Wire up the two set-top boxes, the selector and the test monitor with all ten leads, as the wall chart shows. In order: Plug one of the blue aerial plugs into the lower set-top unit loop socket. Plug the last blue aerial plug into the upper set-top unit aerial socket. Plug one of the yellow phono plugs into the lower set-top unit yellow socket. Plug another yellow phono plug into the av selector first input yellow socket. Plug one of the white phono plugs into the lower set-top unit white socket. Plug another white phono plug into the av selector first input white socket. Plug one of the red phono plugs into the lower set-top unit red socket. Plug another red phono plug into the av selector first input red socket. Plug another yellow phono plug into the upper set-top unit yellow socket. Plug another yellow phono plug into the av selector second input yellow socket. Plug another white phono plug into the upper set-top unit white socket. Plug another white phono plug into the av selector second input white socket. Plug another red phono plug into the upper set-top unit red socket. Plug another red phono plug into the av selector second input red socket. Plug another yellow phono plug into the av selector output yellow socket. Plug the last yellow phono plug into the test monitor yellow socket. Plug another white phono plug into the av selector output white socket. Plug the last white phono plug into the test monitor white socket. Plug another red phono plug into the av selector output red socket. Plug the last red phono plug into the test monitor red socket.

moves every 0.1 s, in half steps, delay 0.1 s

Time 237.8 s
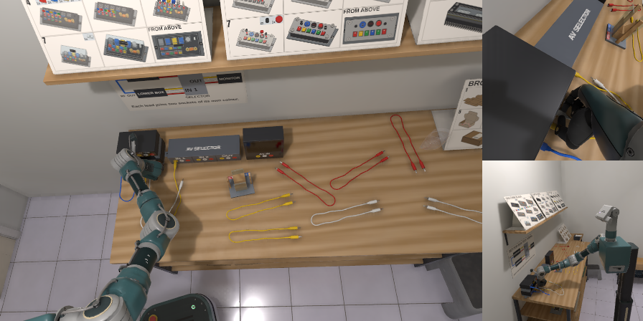C565 R371814387458588520591542503000t518535606i519556608m507545563r490543556l478542551e411749307

R496496514t503521487i505480486
R496496517i505480485
R498494518m500500499r500501499
R496494520i505479484
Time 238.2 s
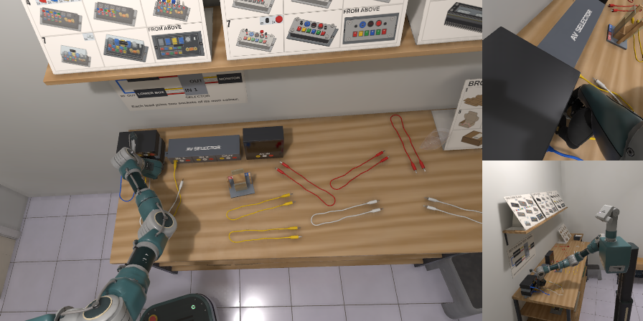C565 R370814389458589520591542502000t517536606i518556608m507545564r489543556l478542551e408748308

R496494520
hold
R498492513
hold
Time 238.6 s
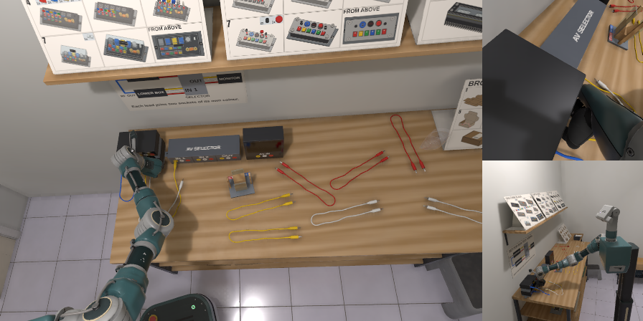C565 R370814390458589520591542502000t516537606i518556608m507545562r490543556l478542551e407747309

hold
R497496500t502511494i502488493
R499498490500500500500t500499500i500499500
R499498490i498501500
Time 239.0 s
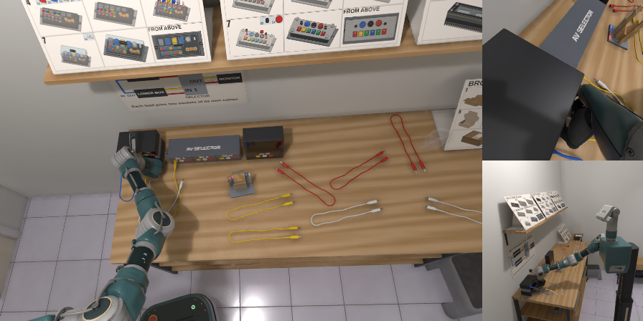C565 R371814389458589521591542502000t518536606i523556609m507545562r490543556l478542551e408748308

R497496494t499499500
Rt499498499i499502499
Rt499497501i499502500
Rt500493500i499508499m500499504r500498503l500499503
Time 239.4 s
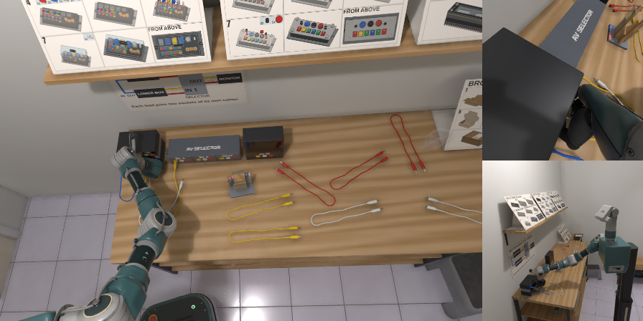C565 R370814389458589520591542502004t516533606i518559609m507545562r490543556l478542551e409748308

Rt501495501m500499506r500499503
R503492495t501498500i500504499m500500506r500498506l501498506
R506484492m500500506r500500504
R509474484m500500506r500500502l500500503e530500497
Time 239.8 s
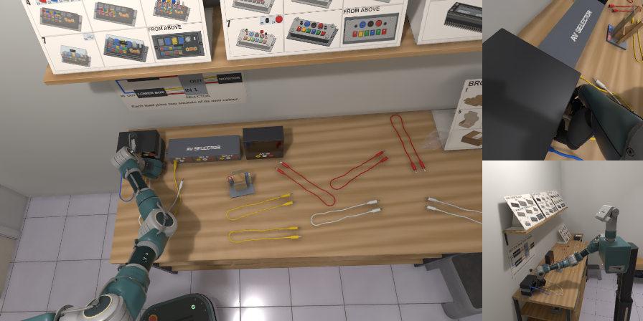C565 R371813389458589520591542502011t517529607i518566608m507544570r490541562l479539557e411749307

R511466471503500500500r500500502l500500502
R512460454504502499500r500500502
R509460441506502500500
R506466444506502500500r500500502l501500501
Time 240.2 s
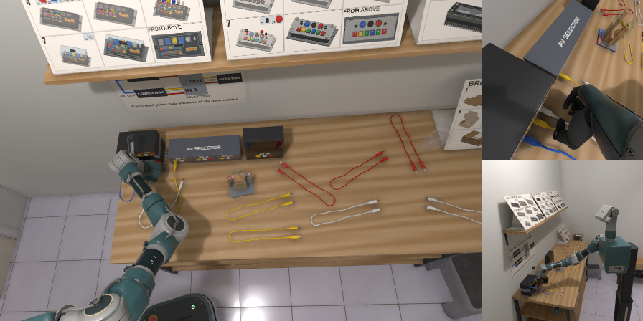C565 R374805380459588523591542503011t517529606i518565608m507544574r490541564l478539559e421752303

R504476456503502500500
R500486476r500499501
R498496491500500500500r500499501
hold
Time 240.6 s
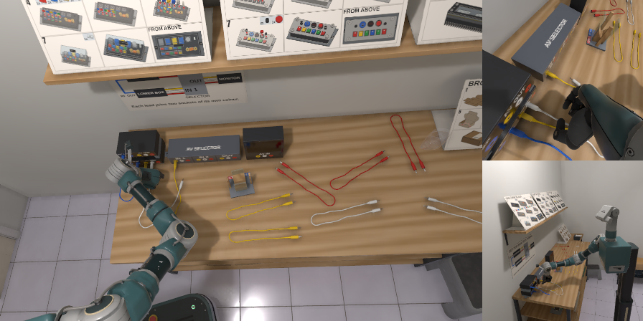C565 R374801374459588525591542502011t517529606i518565608m507544574r490541565l479539559e425754300

hold
R519502488500506492500t500499500
R542504478500514479500
R567510467499522466500
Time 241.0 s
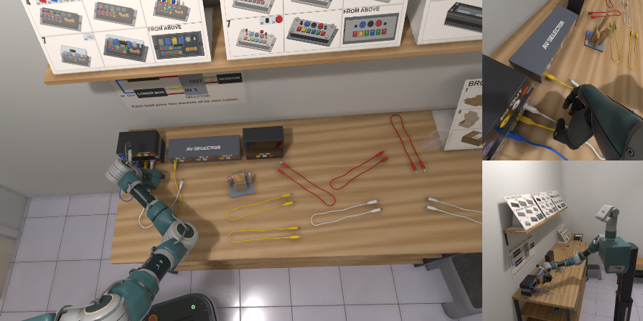C565 R379802373466590527593536498011t517529606i518565608m507544574r490540566l479539559e426754299

R581514462497526457500
R580514463495526459500e510498499
R568512468495524464500e505496503
R552508477494518473500
